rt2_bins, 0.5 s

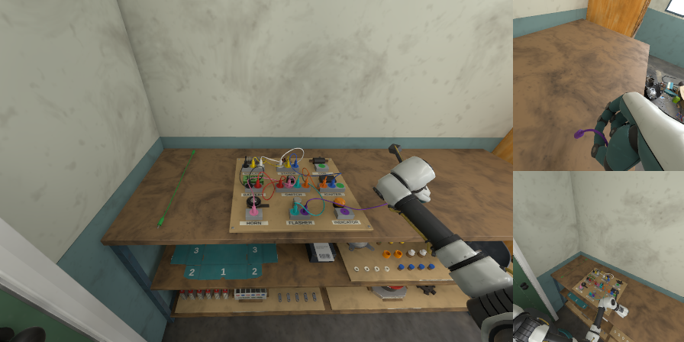R 443 -663 79, 36 -7 -93, -18 -98 0, 0, tips 16 42 107, 20 51 108, 7 45 63, -10 42 56, -22 42 51. Base. Head -17 33. Camera 107 -32 561, 76 -24 -60, -29 -96 1

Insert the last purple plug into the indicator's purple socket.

0 121 129 91 128 128 128 255 128 128 128 128 128 128 128 128 128 128 129 127 128 128 128 128 128 128 128 128
